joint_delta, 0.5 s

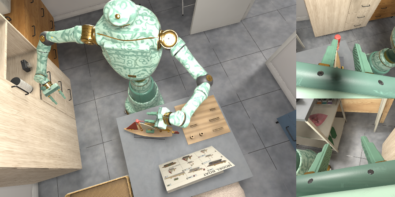R joints -20 83 -20 73 -27 57 -131, 354 -534 193, 55 56 -62, 71 -70 0, 62. L joints 62 51 -51 90 -83 92 -93, 466 171 419, -9 -85 -51, -99 11 -1, 33. Torso joints 480. Base. Camera 735 281 1414, -36 -12 -93, -14 99 -7

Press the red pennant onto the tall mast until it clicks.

R500500500500499500501500 L502502500497502507495500 B500500500
